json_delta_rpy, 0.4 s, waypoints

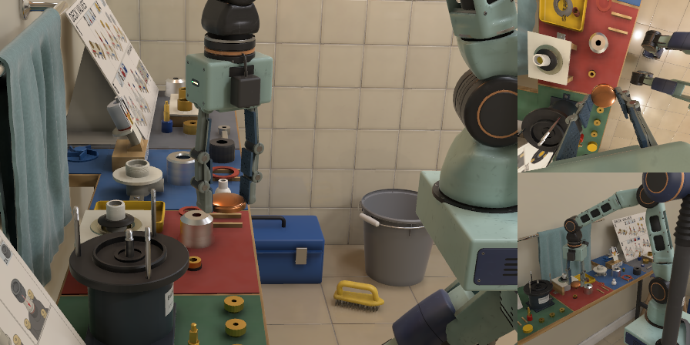R 431 140 127, 0 0 -100, -88 -47 0, 52. Base. Camera 466 1103 521, -7 -93 -36, -100 7 3

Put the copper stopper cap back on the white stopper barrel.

{"arm": {"position": {"x": 79.6, "y": -20.0, "z": 24.2}, "rotation": {"roll": -0.3, "pitch": 0.2, "yaw": 16.4}, "grip": 0.29}}
